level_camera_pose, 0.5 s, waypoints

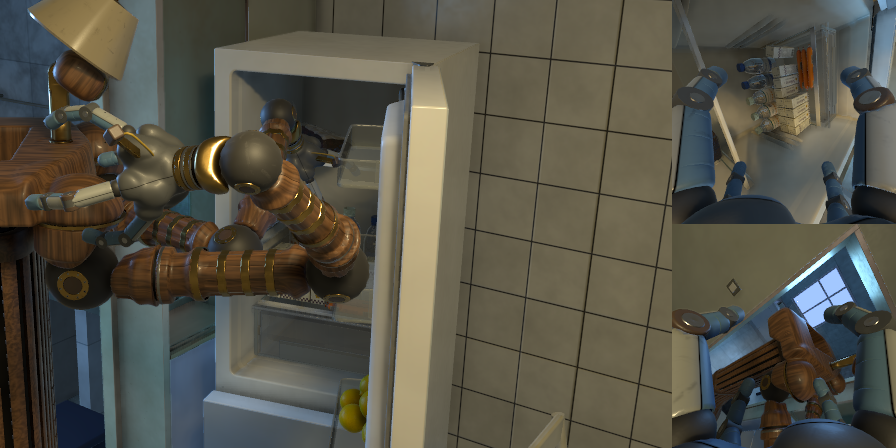R -358 331 1243, -91 20 35, 33 -13 93, 150, tips 0 -85 179, 85 0 179, 0 85 179, -85 0 179. L -31 586 2191, 30 75 59, 34 49 -80, 195, tips 0 110 179, 110 0 179, 0 -110 179, -110 0 179. Camera 2267, 1 29 96, 100 -4 0
R411583561409520535533487593150t500500500i500500500m500500500r500500500 L492647798530575559534549420195t500500500i500500500m500500500r500500500

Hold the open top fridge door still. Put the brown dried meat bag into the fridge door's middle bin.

R450586578433480571573500569150 L489629813537551577546563437195
